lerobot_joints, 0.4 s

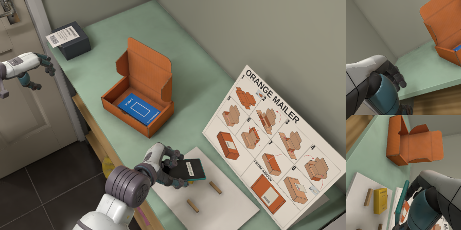R joints 10 30 -4 114 23 -54 -50, 659 -352 922, 57 -45 -68, 63 78 1, 45, tips 22 13 153, 22 100 155, 8 55 79. L joints 7 35 -17 122 -1 -60 41, 597 259 898, 34 3 -94, -94 -7 -34, 45, tips 21 -25 153, 30 -90 154, 6 -91 155. Torso joints 563. Base. Camera 259 -704 1932, 42 40 -81, 69 -73 0
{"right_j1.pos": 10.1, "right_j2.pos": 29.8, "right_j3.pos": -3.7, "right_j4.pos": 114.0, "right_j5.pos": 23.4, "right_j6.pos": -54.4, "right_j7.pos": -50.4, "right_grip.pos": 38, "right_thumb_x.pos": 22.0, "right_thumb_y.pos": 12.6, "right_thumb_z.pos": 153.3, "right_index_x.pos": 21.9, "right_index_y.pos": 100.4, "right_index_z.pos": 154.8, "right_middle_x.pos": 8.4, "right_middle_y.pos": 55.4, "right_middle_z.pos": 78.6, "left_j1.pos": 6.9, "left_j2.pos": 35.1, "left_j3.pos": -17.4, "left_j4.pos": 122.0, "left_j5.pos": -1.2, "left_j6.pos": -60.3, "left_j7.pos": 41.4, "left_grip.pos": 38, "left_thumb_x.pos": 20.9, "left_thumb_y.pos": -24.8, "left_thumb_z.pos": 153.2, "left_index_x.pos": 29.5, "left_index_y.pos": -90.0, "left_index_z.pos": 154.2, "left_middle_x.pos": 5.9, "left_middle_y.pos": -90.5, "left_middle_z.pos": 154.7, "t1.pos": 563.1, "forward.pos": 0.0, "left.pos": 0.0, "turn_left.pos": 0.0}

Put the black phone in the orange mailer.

{"right_j1.pos": 14.6, "right_j2.pos": 11.6, "right_j3.pos": -11.5, "right_j4.pos": 114.5, "right_j5.pos": -9.7, "right_j6.pos": -66.3, "right_j7.pos": -34.7, "right_grip.pos": 25, "right_thumb_x.pos": 21.7, "right_thumb_y.pos": 26.6, "right_thumb_z.pos": 152.3, "right_index_x.pos": 23.2, "right_index_y.pos": 86.3, "right_index_z.pos": 153.7, "right_middle_x.pos": 8.4, "right_middle_y.pos": 55.0, "right_middle_z.pos": 79.3, "left_j1.pos": 6.8, "left_j2.pos": 35.1, "left_j3.pos": -17.5, "left_j4.pos": 121.9, "left_j5.pos": -1.1, "left_j6.pos": -60.2, "left_j7.pos": 41.4, "left_grip.pos": 38, "left_thumb_x.pos": 21.1, "left_thumb_y.pos": -24.3, "left_thumb_z.pos": 153.2, "left_index_x.pos": 29.5, "left_index_y.pos": -89.9, "left_index_z.pos": 154.2, "left_middle_x.pos": 6.2, "left_middle_y.pos": -91.1, "left_middle_z.pos": 154.8, "t1.pos": 563.6, "forward.pos": 0.0, "left.pos": 0.1, "turn_left.pos": 0.0}
